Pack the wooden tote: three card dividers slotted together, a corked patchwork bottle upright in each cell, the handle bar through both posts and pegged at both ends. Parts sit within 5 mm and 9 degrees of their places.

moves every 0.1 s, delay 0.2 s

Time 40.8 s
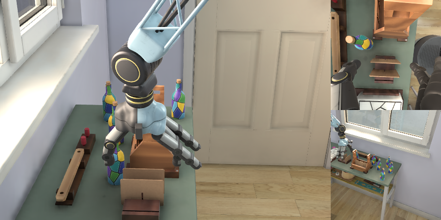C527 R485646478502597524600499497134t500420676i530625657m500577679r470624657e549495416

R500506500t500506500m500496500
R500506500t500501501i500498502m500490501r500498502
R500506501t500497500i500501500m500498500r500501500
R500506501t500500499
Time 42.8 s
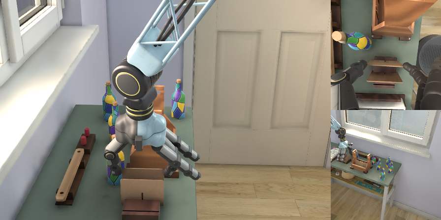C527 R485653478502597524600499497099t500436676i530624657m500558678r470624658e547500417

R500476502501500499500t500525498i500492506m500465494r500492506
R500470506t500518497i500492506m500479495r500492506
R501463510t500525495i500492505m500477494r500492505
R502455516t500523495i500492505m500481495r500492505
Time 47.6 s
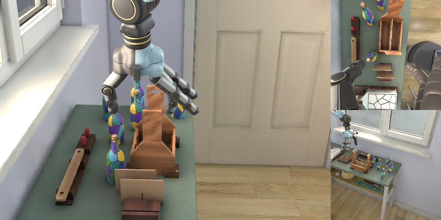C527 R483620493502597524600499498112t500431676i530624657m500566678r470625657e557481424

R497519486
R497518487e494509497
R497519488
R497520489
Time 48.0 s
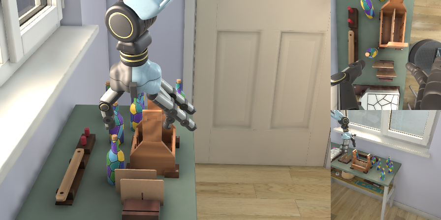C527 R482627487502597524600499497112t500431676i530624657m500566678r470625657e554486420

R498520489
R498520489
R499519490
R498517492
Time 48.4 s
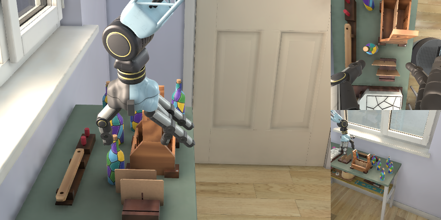C527 R481635482502597524600499498112t500431676i530624657m500566678r470625657e552490418

R499515493
R499512494
R499509494
R499507496
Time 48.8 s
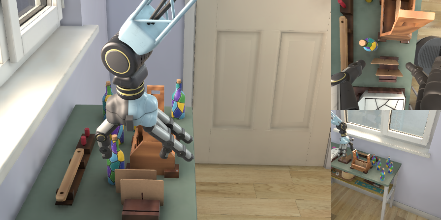C527 R480642479502597524600499498112t500431676i530624657m500566678r470625657e549495416

R500504498
hold
hold
hold
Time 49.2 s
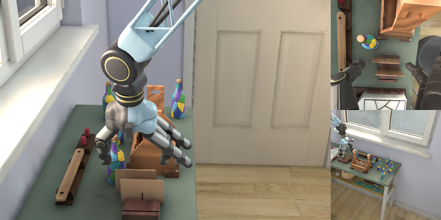C527 R480645477502597524600499498112t500431676i530624657m500566678r470625657e549497415

R500501500
R500506500
R500511500
R500516500
R500516500t500503500m500499500
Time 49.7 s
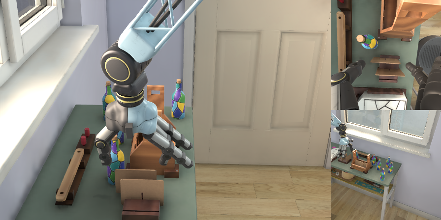C527 R480645477502597524600499498112t500431676i530624657m500566678r470625657e548498415

R500515500t500506500m500496500
R500511501
R500506501m500495500
Rm500495500
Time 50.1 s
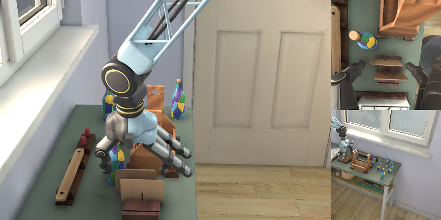C527 R480652477502597524600499498109t500433676i530624657m500565678r470625657e546502416

Rm500495500
Rt500502500m500495500
R501499500t500503500m500500499
R501495500m500495500r500499501
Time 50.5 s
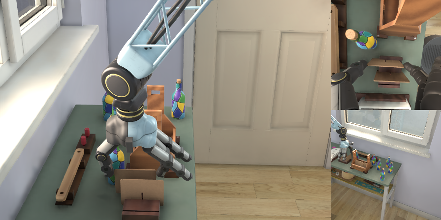C527 R480653477502597524600499498100t500436676i530624657m500560678r470625657e545503416

R500491500t500511500i500497503m500482499r500494505
R500487500t500518500i500493506m500470498r500493506
R500485500t500521499i500491508m500468496r500492506
R500484500t500524499i500492506m500467496r500492506
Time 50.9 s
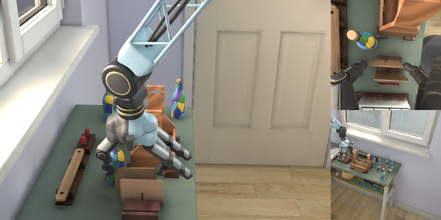C527 R480652477502597524600499498097t500437676i530624658m500558678r470623658e546502416

R500485500i500491506r500492506
R500491500i500494504r500492505
R500496500r500492505
Ri500502499r500492505
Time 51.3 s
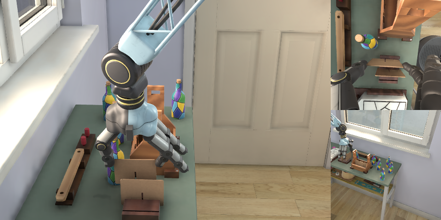C527 R480646477502597524600499498095t500438676i530610669m500556678r470613666e548498415

Rr500492505
R500499500r500492505
R500492501
R500484502
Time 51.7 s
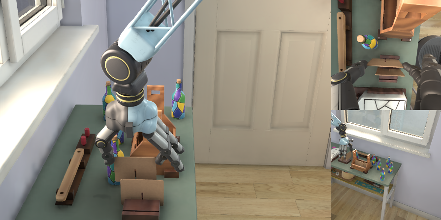C527 R480645477502597524600499498095t500438676i530606672m500556678r470603672e549497415

R502474506499501500500
R504467511
R505458517498500500500
R506453519
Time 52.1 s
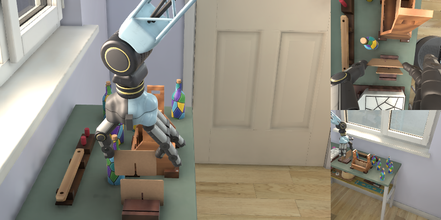C527 R480639478502597524600499497095t500438676i530607671m500556678r470598675e551493416

R506451522499500501500
R507453525
R508456529499500500500
R508460533e514476523
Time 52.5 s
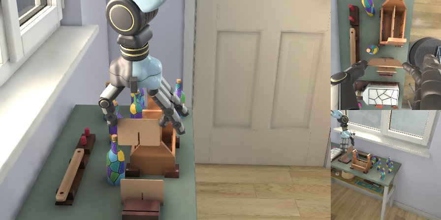C527 R482620485501598522600500498095t500438676i530607671m500556678r470598676e558481421

R508472537
R508487539499500500500
R508508540
R507524541499500500500
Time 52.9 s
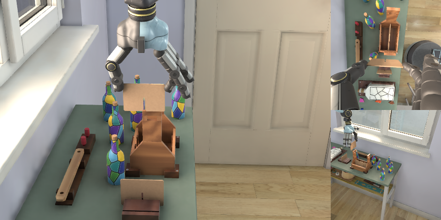C527 R486604499500598521600500498095t500438676i530607671m500556678r470598676e563471430

R506535538499501500500
R505540534
R505543531499500501500
R505542529
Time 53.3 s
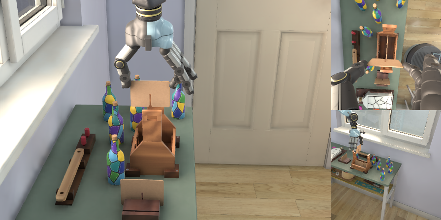C527 R489612515501598519600500497095t500438676i530608671m500556678r470598676e557473441

R504535524
R503525517
R502513509
hold
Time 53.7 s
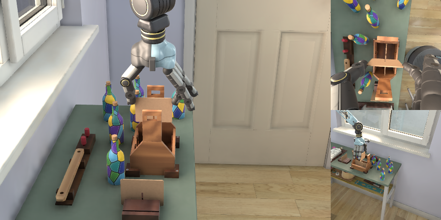C527 R490629527500598518600500497095t500438676i530608671m500556678r470598676e547482452

R500500500
hold
R500501500
R500505500
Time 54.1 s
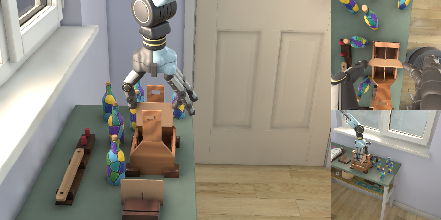C527 R491632529500598518600501497095t500438676i530608671m500556678r470598676e546484454

R500511500
R500518500
R500523500
R500523500
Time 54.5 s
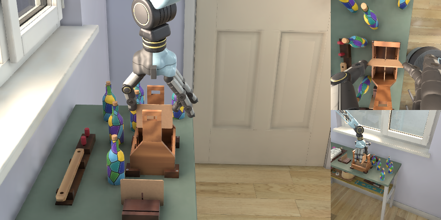C527 R491634529500598518600501497095t500438676i530608671m500556678r470598676e545485455

R501522499
R501518500
R501515500
R500513499
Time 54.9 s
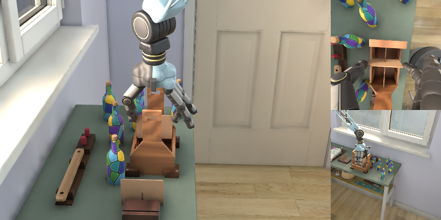C527 R491643529500598518600501497095t500438676i530608671m500556678r470598676e541490456

R500513499
R500512500
R501513500
R500513500
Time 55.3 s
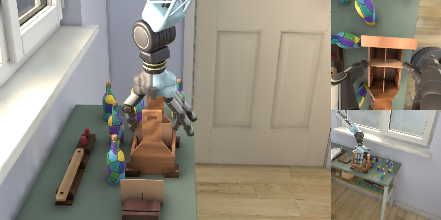C527 R491648529500598518600501497095t500438676i530608671m500556678r470598676e539493458

R500512499
R500507500
hold
hold
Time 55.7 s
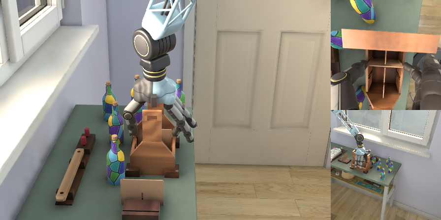C527 R491653529500598518600500497095t500438676i530608671m500556678r470598676e537496459

R500502500t500517500m500475498
R500501500501500500500t500506500m500491500
Rt500499500m500500501
Rm500500501
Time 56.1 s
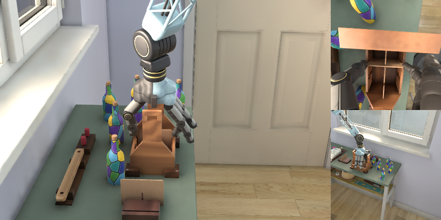C527 R491653529500598518600501497095t500438676i530608671m500557678r470598676e537496459

Rt500499500m500500501
Rt500499500m500500499
Rt500497500m500502499
Rt500494500i500506496m500507500r500509495
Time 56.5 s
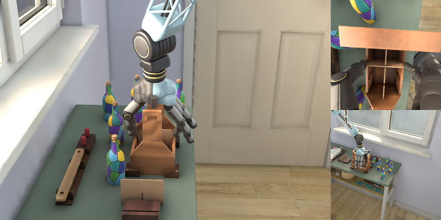C527 R491653529500598519600501497100t500436676i530608671m500559678r470598676e537497458

Rt500494500i500507495m500507500r500515491
Rt500497500r500519487
R500495500t500500499i500511492m500501500r500517488
R500485500499500500500t500501500r500512491
R500477499t500499500i500509492m500501500r500507494
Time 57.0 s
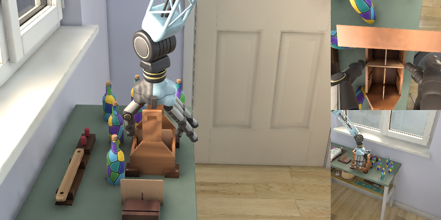C527 R491654529500598519600501497111t500431676i530612667m500566678r470611668e537497458

R500476497499500500500i500506495r500503497
R501480488499500499500r500502498
R501485475498500499500m500501500r500505496
R502488460496500500500e513484484
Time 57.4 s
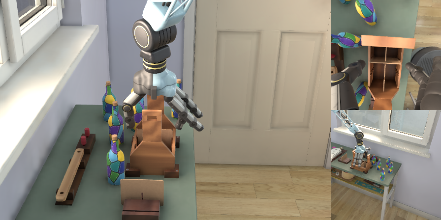C527 R491646528500598518600501498112t500431676i530623658m500566678r470621660e540492457

R503489450495500500500r500502498e515482482
R503489445494500499500e516482480
R503490442493500499500
R501495442493500499500
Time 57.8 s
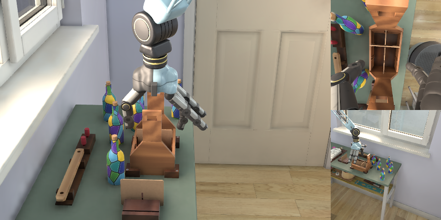C527 R492641514500599513600501497113t500431676i530624657m500567678r470625657e545485450

R496502443493500499500
R490509444494500499500
R484514446496500500500
R483513451497500500500
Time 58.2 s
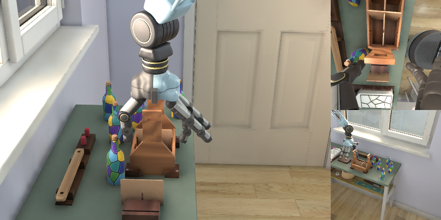C527 R492638490501600504600499497113t500431676i530624657m500567678r470624657e550481442

R486511461
R490507474
R495503488
R498500497
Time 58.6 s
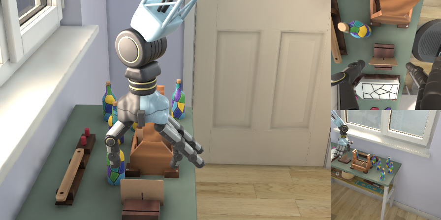C527 R486643470502600500600498497113t500431676i530624657m500567678r470624657e549486433

hold
hold
R500506501
R500512501
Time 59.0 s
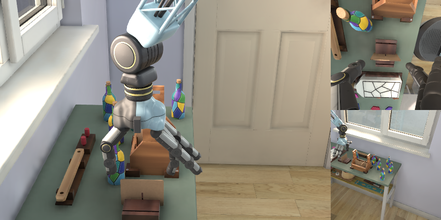C527 R484644467501600500600499497113t500431676i530624657m500567678r470624657e549487431

R500517501
R500517500t500502500m500498500
R501514500t500505500m500495500
R500511501t500505500m500495500
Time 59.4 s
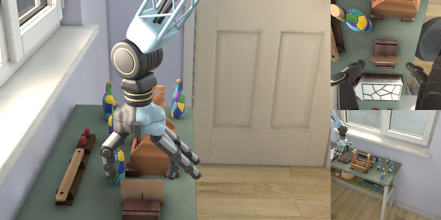C527 R484649467501600500600499497113t500431676i530624657m500567678r470624657e547489432

R500506501t500504500m500495500
R500502500m500495500
Rt500502500m500495500
Rt500503500m500495500
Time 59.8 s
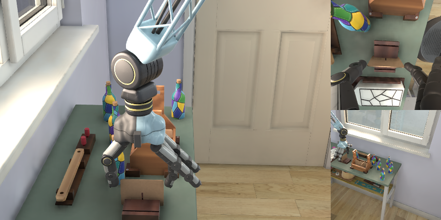C527 R484653467501600500600499497104t500435676i530624657m500562678r470624657e544492432

Rt500504500m500495500
Rm500493500
R500499500t500511500i500497503m500481499r500494505
R500491500t500519500i500493506m500470497r500493506
R500483500t500521500i500491508m500469496r500492506
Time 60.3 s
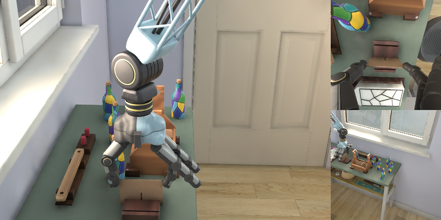C527 R484653467501600500600499497098t500436676i530624657m500557678r470624657e545492433

R501478501t500524499i500492506m500467495r500492506
R501478504i500491506r500492506
R501474509t500524499i500494504r500492505
R502469515r500492505
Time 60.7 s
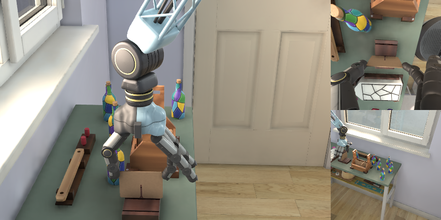C527 R484647467501600500600499497095t500437676i530613667m500555678r470614665e547489432

R503461523i500502499r500492505
R503456529r500492505
R503453531r500492504
R504454532
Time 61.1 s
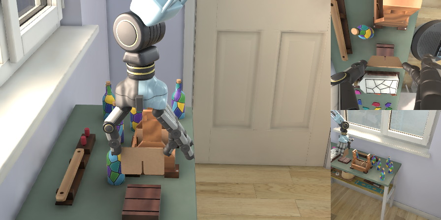C527 R485633474501600500600499497095t500437676i530605672m500555678r470604672e552481434

R504455534r500496502
R504457536r500496502
R503462539
R502469540
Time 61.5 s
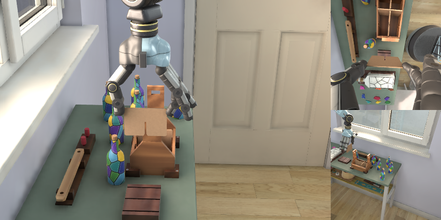C527 R487614488501600500600499497095t500437676i530607671m500555678r470597675e560471440

R502486539
R502504537
R503526532
R502540526
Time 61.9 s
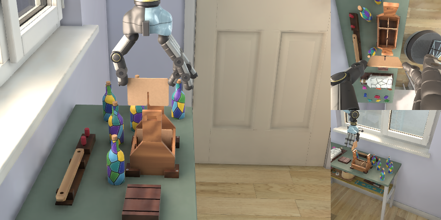C527 R488604504501600500600499497095t500437676i530607671m500555678r470595677e563466448

R503550519
R503550515
R504543510
R503532506
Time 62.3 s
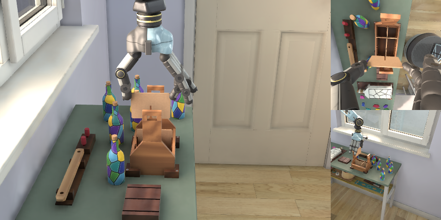C527 R489621514502600500600498497095t500437676i530607671m500555678r470595677e554474455

R502517503
hold
hold
hold
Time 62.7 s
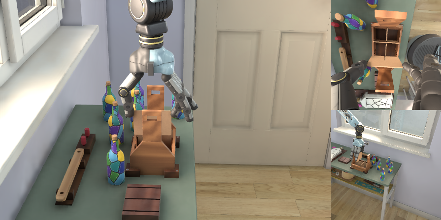C527 R490632517501600500600499497095t500437676i530607671m500555678r470595677e547481459

R502505499
R503511500499500501500
R503519500
R501523501
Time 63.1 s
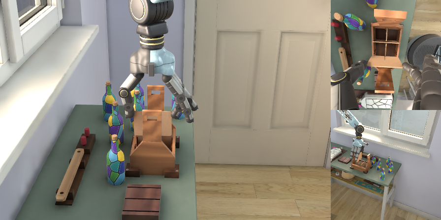C527 R490633516501600500600499497095t500437676i530607671m500555678r470595677e547481460

R500524499
R500522499
R500518500
R500515501
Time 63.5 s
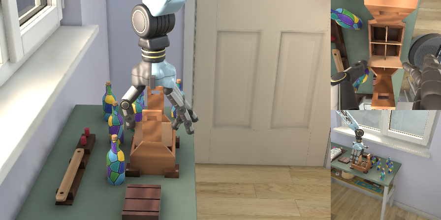C527 R491642516501600499600499497095t500437676i530607671m500555678r470595677e544485462

R500513500
R500513500
R500512500
R500512500
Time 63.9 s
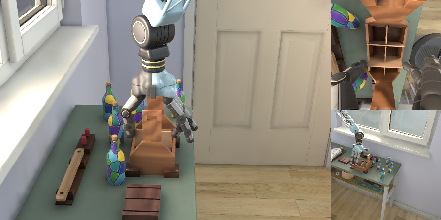C527 R491648516500600499600500497095t500437676i530607671m500555678r470595677e541489464

R500512500
R500512500
R500508500
hold
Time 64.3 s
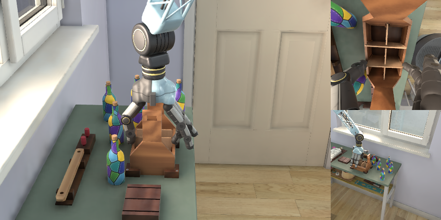C527 R491653516500600499600499497095t500437676i530607671m500555678r470595677e539492465

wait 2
R500502499t500512500m500483499
R500501499501500500500t500501500m500500501
Rt500499500m500500501
Rt500499500m500499500
